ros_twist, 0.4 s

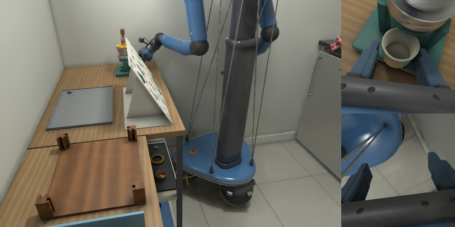R 142 -215 627, 10 0 -100, 76 -64 8, 94. L 314 441 892, 8 79 -61, 99 -10 0, 61. Base. Camera -1151 990 1420, 77 -42 -49, -48 -87 -2

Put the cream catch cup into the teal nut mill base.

right_twist: {linear: {x: 0.000, y: 0.000, z: 0.000}, angular: {x: 0.00, y: 0.00, z: 0.00}}
right_gripper: {position: 0.094}
left_twist: {linear: {x: 0.000, y: -0.013, z: 0.001}, angular: {x: 0.00, y: 0.00, z: 0.00}}
left_gripper: {position: 0.066}
cmd_vel: {linear: {x: 0.000, y: 0.000}, angular: {z: 0.000}}
